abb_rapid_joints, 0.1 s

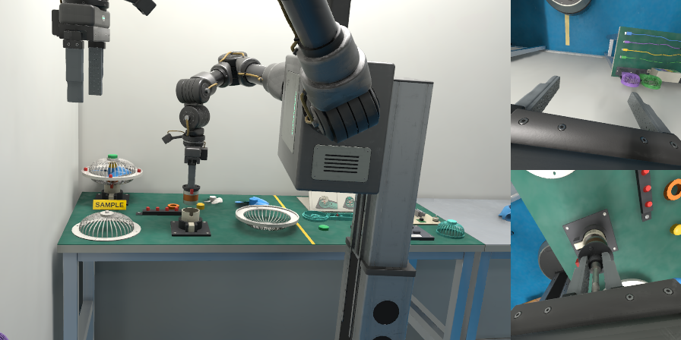R joints 103 66 -119 130 -74 -7 -29, 368 -404 952, 0 -1 -100, 1 -100 1, 21. L joints -30 147 39 90 -83 46 127, 497 393 1292, 0 0 -100, 0 100 0, 110. Torso joints 794. Base. Camera 300 1204 1368, -8 -97 -22, -100 6 7
T_ROB_R: MoveAbsJ [102.9,65.5,-118.6,130.0,-73.9,-7.0,-28.6], vmax, fine, tool0;
T_ROB_R: g_MoveTo 20.9;
T_ROB_L: MoveAbsJ [-30.0,146.7,39.1,89.6,-83.1,46.5,126.7], vmax, fine, tool0;
T_ROB_L: g_MoveTo 110.0;
Set_torso [794.5];
Set_base [0.0,0.0,0.0];

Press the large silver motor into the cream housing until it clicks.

T_ROB_R: MoveAbsJ [101.1,65.5,-118.7,129.8,-72.4,-8.3,-29.5], vmax, fine, tool0;
T_ROB_R: g_MoveTo 0.0;
T_ROB_L: MoveAbsJ [-29.8,146.6,39.1,89.9,-83.1,46.4,126.8], vmax, fine, tool0;
